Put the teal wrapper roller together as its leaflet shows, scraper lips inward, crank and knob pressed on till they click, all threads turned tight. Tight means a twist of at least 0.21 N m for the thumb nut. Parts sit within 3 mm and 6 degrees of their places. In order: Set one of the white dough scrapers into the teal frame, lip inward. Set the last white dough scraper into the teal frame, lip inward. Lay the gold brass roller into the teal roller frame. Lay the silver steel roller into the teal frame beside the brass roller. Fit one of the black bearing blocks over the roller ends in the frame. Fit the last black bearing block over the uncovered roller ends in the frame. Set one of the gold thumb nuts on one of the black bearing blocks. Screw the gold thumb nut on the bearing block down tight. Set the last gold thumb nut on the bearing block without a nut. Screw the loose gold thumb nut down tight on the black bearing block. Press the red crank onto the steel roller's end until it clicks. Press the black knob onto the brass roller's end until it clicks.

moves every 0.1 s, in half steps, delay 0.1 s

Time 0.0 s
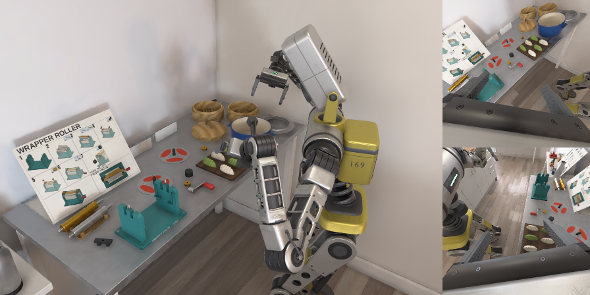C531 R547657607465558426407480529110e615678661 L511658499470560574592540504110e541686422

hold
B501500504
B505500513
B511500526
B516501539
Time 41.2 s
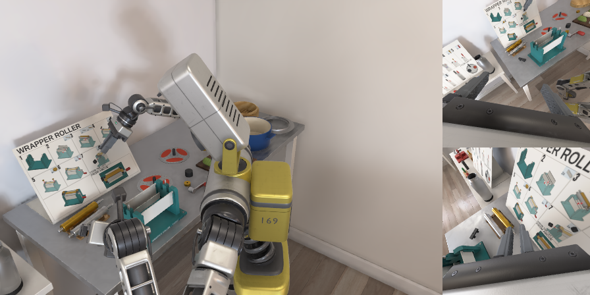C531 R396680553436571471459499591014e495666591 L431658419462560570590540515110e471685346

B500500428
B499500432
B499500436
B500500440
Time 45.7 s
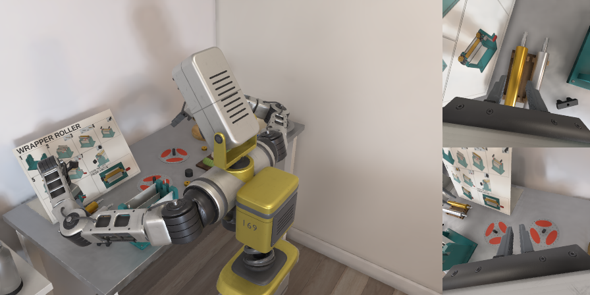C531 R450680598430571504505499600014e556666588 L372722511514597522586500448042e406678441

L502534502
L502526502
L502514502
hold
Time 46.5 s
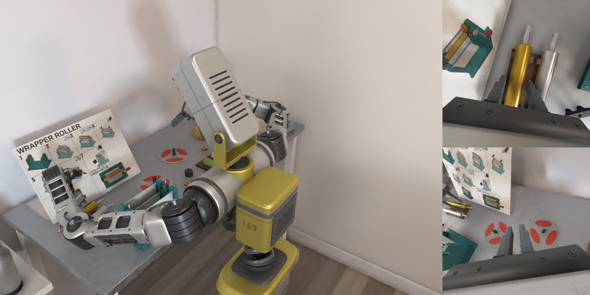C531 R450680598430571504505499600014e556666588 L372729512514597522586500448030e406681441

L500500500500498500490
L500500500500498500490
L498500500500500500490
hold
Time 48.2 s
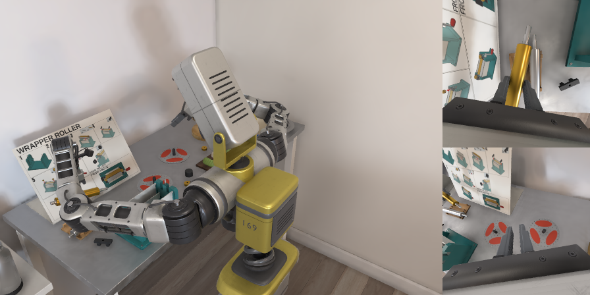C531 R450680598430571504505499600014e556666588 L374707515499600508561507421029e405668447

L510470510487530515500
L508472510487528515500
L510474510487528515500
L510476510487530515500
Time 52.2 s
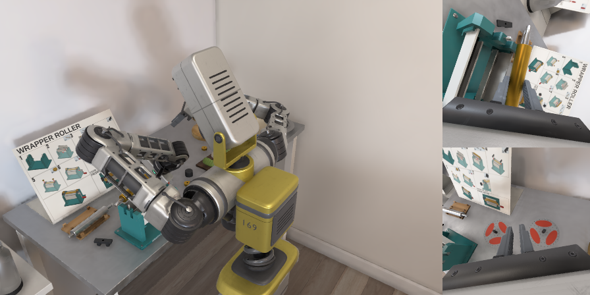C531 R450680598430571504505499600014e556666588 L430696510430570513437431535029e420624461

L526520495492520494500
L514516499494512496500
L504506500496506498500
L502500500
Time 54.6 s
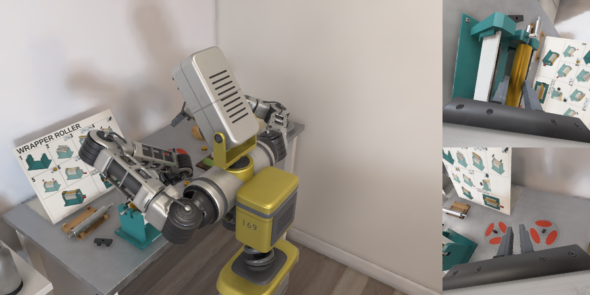C531 R450680598430571504505499600014e556666588 L433707509434573517439434545029e419629464

L502508500
L500506500
hold
hold
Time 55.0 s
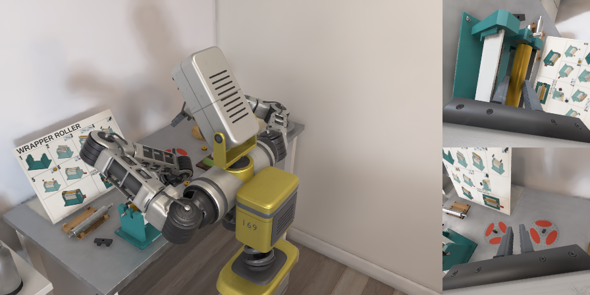C531 R450680598430571504505499600014e556666588 L433708509434573517439434545029e419630465

L500502500500500500510
L500502500500500500504
hold
hold
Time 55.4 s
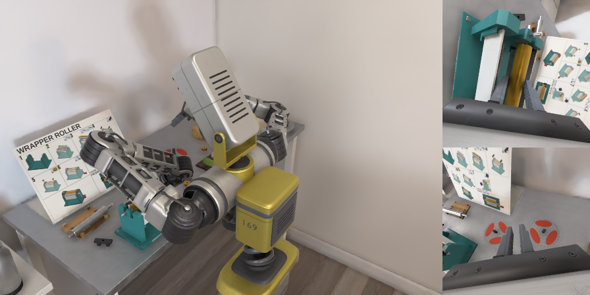C531 R450680598430571504505499600014e556666588 L433709509434573517439434545033e419630465

hold
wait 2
L516482495
L530464491
L534458492500496498500
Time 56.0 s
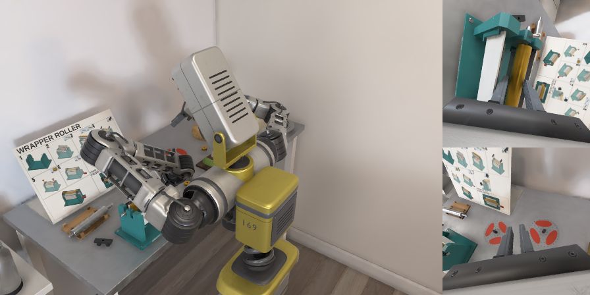C531 R450680598430571504505499600014e556666588 L437705508434573517439434545033e421628465

L530462493502488496509
L516472495504478492500
L502480496506470490500
L490488498507466488500
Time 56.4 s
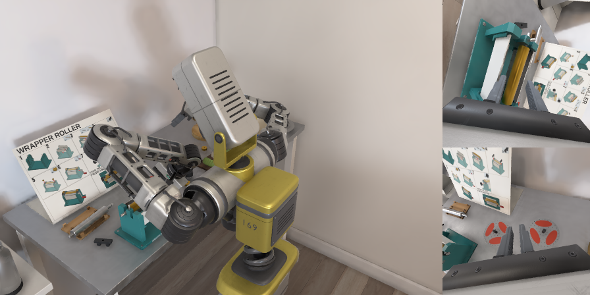C531 R450680598430571504505499600014e556666588 L441698507436576510430437533042e422626465

L482494501507466486500
L478496501509466486500
L478496501509466488500
L476498503507466488500
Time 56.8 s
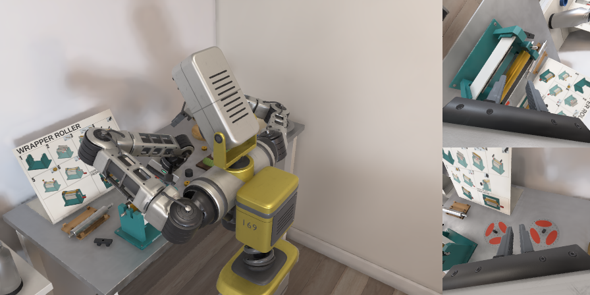C531 R450680598430571504505499600014e556666588 L436697507443582498418443509042e419627462

L472502503507466488500
L470502503507466488500
L472502503509466488500
L472502501509466488500
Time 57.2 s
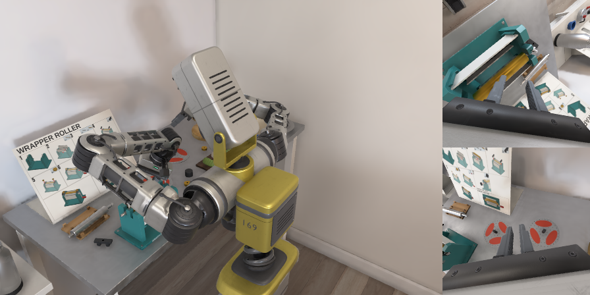C531 R450680598430571504505499600014e556666588 L430697508453587489414451484042e415630458

L472504501507466486500
L470504503507466486500
L470504503507468488500
L470504501509466488500
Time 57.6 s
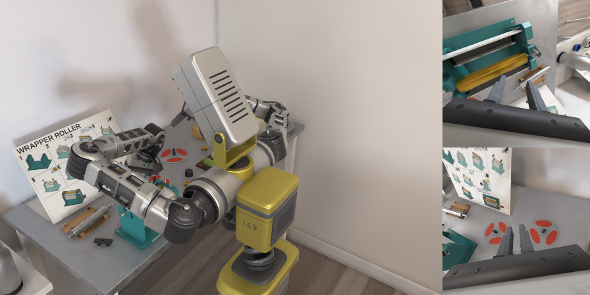C531 R450680598430571504505499600014e556666588 L424698508465592482417461460042e412633454

L470506501509466488500
L470506501507466488500
L472506501507466488500
L472506501509466488500
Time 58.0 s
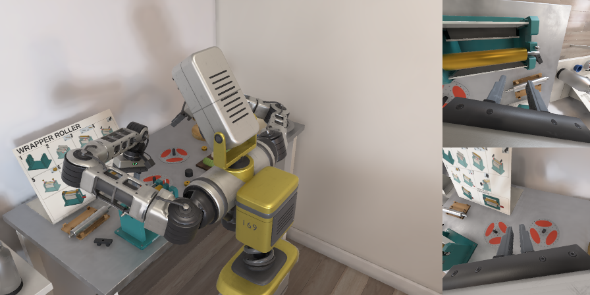C531 R450680598430571504505499600014e556666588 L417699508479596480428471437042e409637451

L472506499509466488500
L470506499507466488500
L472506499507466488500
L472506499509468488500
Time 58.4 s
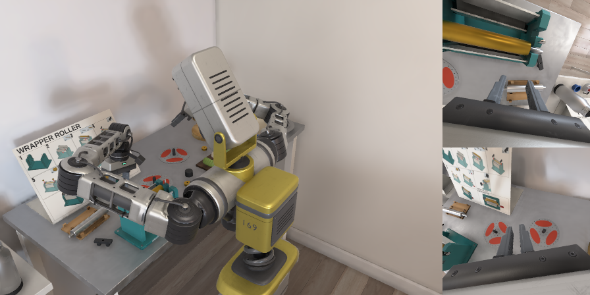C531 R450680598430571504505499600014e556666588 L411701508494598482445481418042e407640447

L472506499509468488500e493508482
L472508499507466488500e495506484
L474508497507466488500
L474508497509466486500
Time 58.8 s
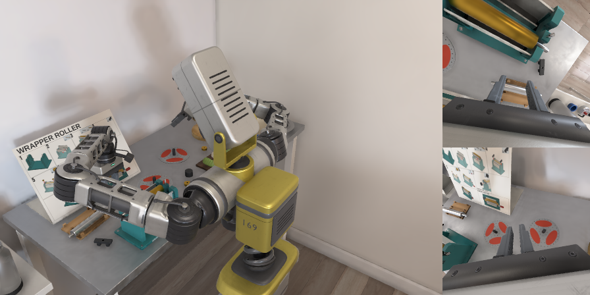C531 R450680598430571504505499600014e556666588 L405702508507599487467490406042e405643443

L474506497509466486500
L476506497507466488500
L476508497507466488500
L476508497509466488500
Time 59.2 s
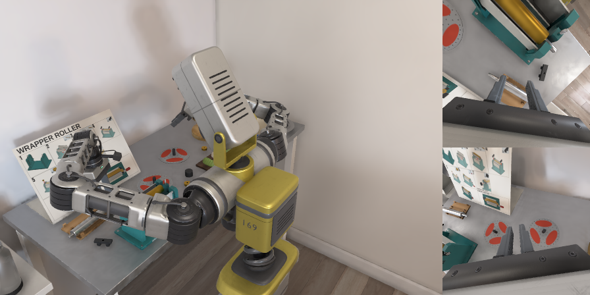C531 R450680598430571504505499600014e556666588 L399704507519598497492498400042e404646439

L476508495509466488500
L476510495507466488500
L476510495507466488500
L478510495509466488500
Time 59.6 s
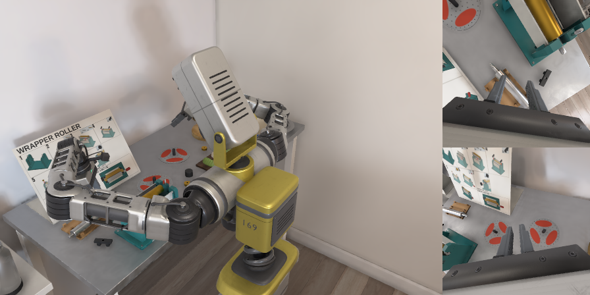C531 R450680598430571504505499600014e556666588 L394706506527596508518503402042e402650434

L478508495509466488500
L480510495507466486500
L480512495507466486500
L482512495509466488500
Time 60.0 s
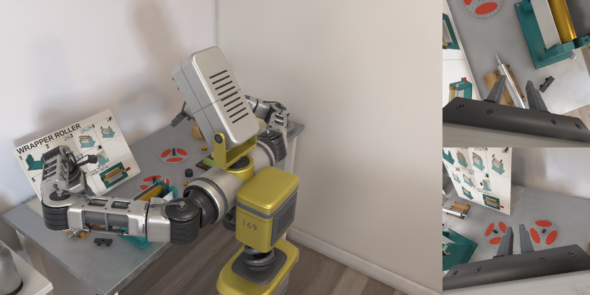C531 R450680598430571504505499600014e556666588 L389708505533592521544505410042e402653428

L482512493509466488500
L482512493507466488500
L484516495507466488500
L486518497509466486500e503508470
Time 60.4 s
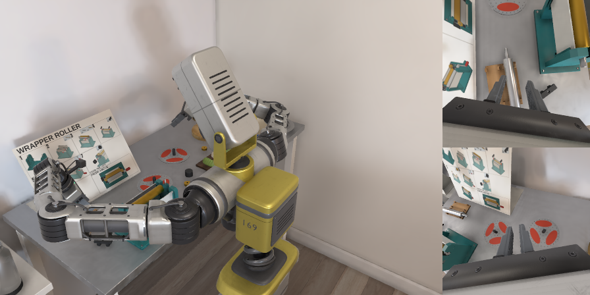C531 R450680598430571504505499600014e556666588 L385711504533587535566505425042e401657422

L488520495509466486500e501510472
L490520498507470488500
L494524502504472490500
L498520504504478494500
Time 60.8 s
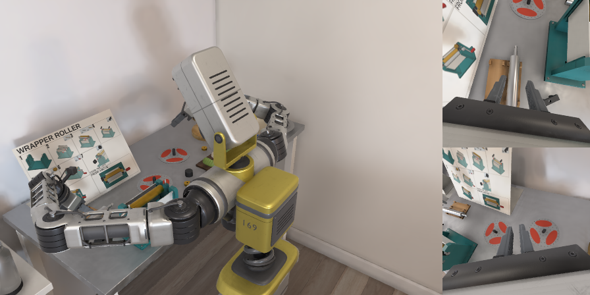C531 R450680598430571504505499600014e556666588 L383716504531582547582501443042e402659416

L500516502504486496500
L500508502
L500504500500498498500
hold
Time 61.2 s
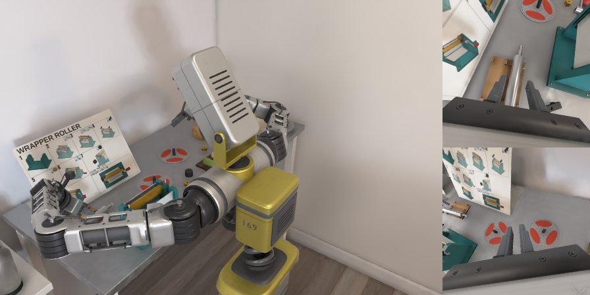C531 R450680598430571504505499600014e556666588 L383718504530581551586500449042e402661415

L500500500
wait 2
L502520506
L504538510
L506544510
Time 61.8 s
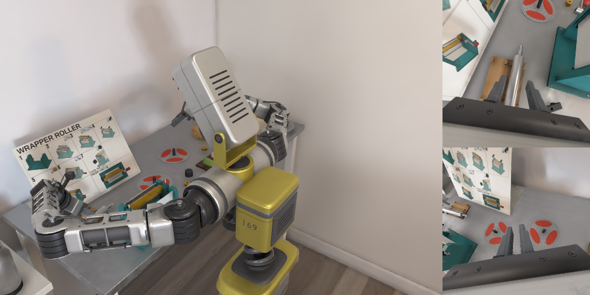C531 R450680598430571504505499600014e556666588 L384721505530581551586500449042e402663416

L506538508
L504530506
L504522504
L502512502
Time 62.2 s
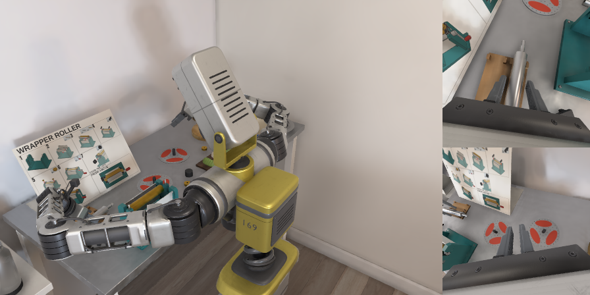C531 R450680598430571504505499600014e556666588 L384729507530581551586500449042e402666418

hold
hold
L500500500498500500460
L500500500498500500460
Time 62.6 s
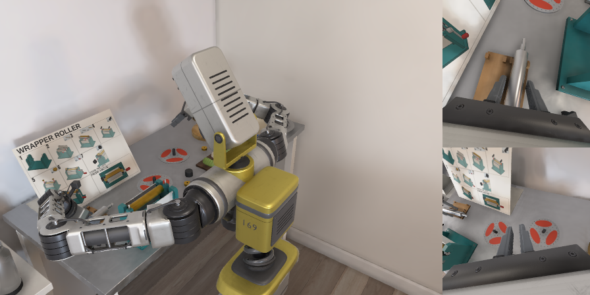C531 R450680598430571504505499600014e556666588 L385730507530581551586500449042e402666418

L500500502500500500460
L500500500500500500490
L500500500500500500490
L500500500500500500490
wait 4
R503502476500490498514 L500482500
R506502450502482496500 L502460502
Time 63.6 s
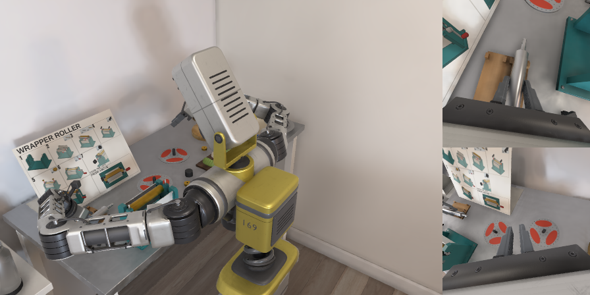C531 R450680598430571503504499600014e556666588 L385730507530581550586500449029e402666418

R511500430502474496500 L510436504504500498500
R514498417502468494500 L524422503506502496500
R514496411502466494500e496500502 L542416504508502496500e503466472
R516494409502466494500e490496502 L556416507510502494500e506466468
